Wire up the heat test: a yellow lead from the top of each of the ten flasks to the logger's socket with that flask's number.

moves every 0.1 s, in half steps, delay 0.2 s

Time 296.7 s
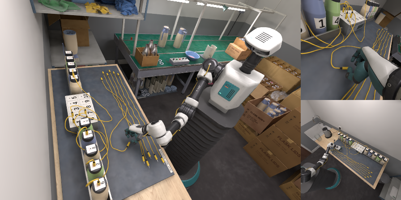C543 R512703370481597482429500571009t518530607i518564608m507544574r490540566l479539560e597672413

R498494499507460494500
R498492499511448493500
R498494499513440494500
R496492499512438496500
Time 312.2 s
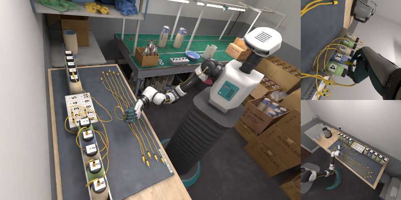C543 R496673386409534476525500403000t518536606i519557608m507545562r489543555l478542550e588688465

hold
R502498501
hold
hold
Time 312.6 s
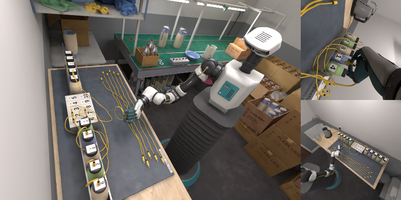C543 R496673386409534476525500403000t518536606i519557608m507545562r489543555l478542550e588688465

R503498499
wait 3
B500499500
B500494500
B500488500
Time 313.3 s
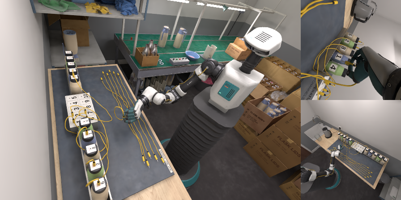C543 R495673386409534476525500403000t518536606i519557608m507545562r489543555l478542550e588688465

B500482500
B500476500
B499470500
B499464500
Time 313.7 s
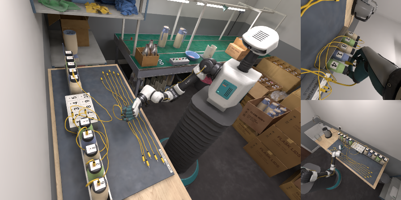C543 R491673390409534477525500403000t518536606i519557608m507545562r489543555l478542550e584687468

B499460500
B500457500
B500454500
B499451499
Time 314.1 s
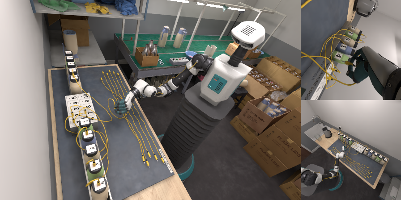C543 R482673400409534477525500403000t518536606i519557608m507545562r489543555l478542550e574687479

B499449499
B499449500
B499449500
B499449500
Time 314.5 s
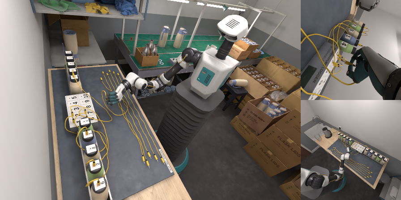C543 R464673417409534477525500403000t518536606i519557608m507545562r489543555l478542550e559688494

B500450500
B500453500
B499456500
B499459500
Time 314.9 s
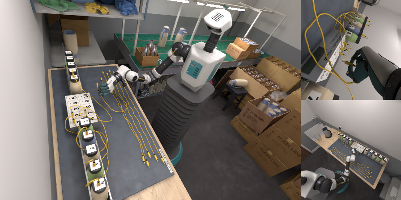C543 R449673433409534477525500403000t518536606i519557608m507545562r489543555l478542550e544688510

B500463500
B500468499
B499474499
B499480500
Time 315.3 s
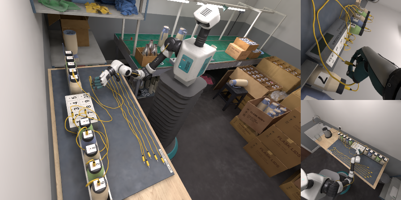C543 R438673444409534477525500403000t518536606i519557608m507545562r489543555l478542550e531688522

B500485501
B500492500
Rt500507496
hold
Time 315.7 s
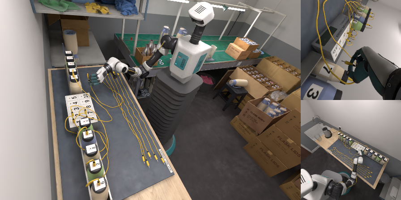C543 R431673451409534477525500403000t518536606i519557608m507545562r489543555l478542550e525688529

hold
hold
hold
hold
